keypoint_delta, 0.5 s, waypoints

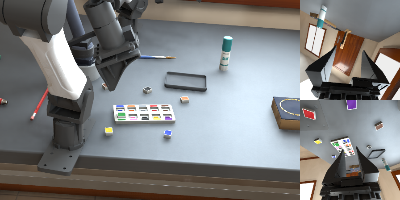R -53 561 1014, 40 92 3, -6 -1 100, 35. L 196 499 1472, 78 38 -50, 48 16 86, 75. Camera 630, 3 51 86, 100 -7 0

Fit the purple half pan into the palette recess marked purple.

R419508527506495489514497489 L500500500
